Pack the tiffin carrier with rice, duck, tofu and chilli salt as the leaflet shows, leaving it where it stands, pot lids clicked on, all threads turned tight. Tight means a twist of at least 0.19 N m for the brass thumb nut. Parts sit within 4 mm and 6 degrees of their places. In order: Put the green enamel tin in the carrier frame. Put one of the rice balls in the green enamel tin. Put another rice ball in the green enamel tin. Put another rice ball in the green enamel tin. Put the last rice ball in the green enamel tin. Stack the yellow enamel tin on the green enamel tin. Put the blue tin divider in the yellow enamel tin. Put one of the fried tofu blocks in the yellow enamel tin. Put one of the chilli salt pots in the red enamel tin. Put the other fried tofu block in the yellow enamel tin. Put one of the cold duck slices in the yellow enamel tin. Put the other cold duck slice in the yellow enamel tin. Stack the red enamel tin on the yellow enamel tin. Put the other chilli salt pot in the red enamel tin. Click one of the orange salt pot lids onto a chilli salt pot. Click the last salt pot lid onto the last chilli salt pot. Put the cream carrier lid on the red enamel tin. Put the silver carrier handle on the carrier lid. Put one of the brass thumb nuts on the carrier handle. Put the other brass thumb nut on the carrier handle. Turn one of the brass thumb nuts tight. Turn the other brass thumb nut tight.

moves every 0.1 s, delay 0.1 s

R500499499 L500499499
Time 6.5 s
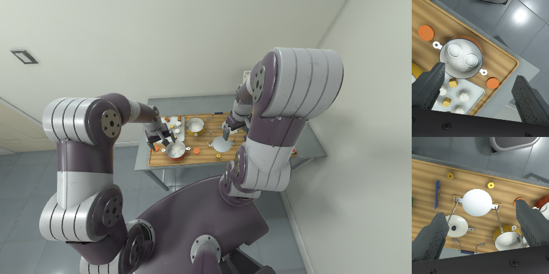C558 R533641340500600500411500455094e528534291 L446660337500600500410500456094e444553289

B502497497
B506489491
B512478482
B517467473
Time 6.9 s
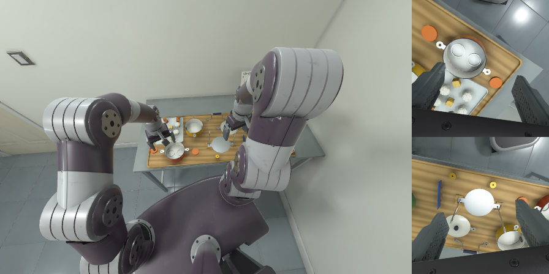C558 R534640341500600500411500455094e530534293 L447659338500600501410500456094e446553292

R504502504 B522458465
B525450459
B528444455
B529442453
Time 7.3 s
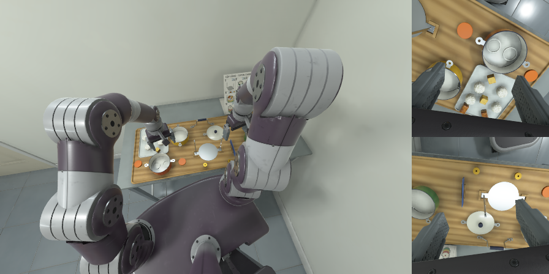C558 R533641340500600500411500455094e529534291 L446660338500600500410500456094e445553289

B529442452
B528444454
B526448457
L499499497 B523455463
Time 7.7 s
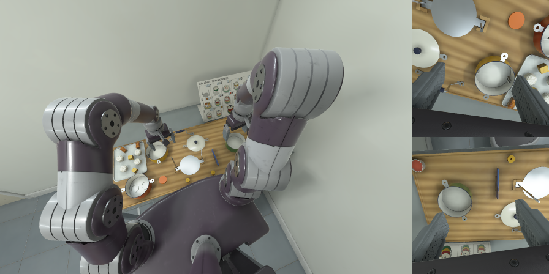C558 R533641340500600499411499455094e528534290 L446660337499600500410500456094e444553288

B519464470
B514473478
B508484486
hold
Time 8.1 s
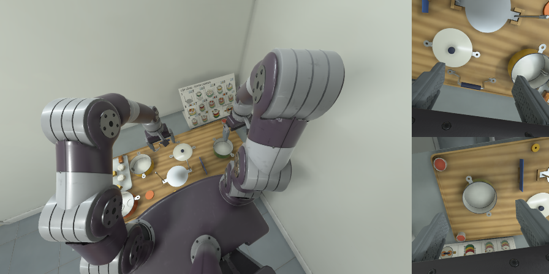C558 R532641339500600499411499455094e527533289 L445660336499600500410499456094e443553287

hold
hold
hold
hold
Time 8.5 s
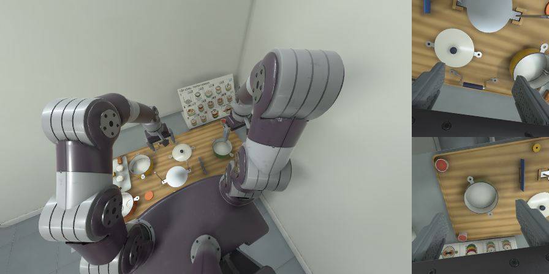C558 R533641341500600500411500455094e529534292 L446660338500600500410500456094e445553290

hold
hold
hold
hold
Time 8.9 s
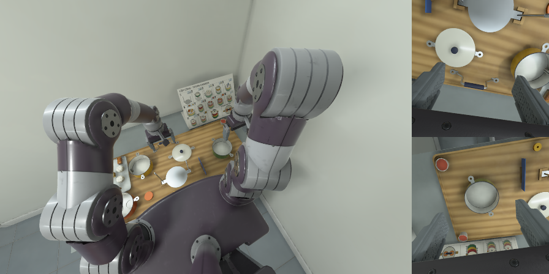C558 R533641340500600499411500455094e528534291 L446660337500600500410500456094e444553289

hold
R501507503500499500460 L501501493500505500460
R502516509500497500460 L503502485500512500460
R503529518500495500460 L506505474500522500460
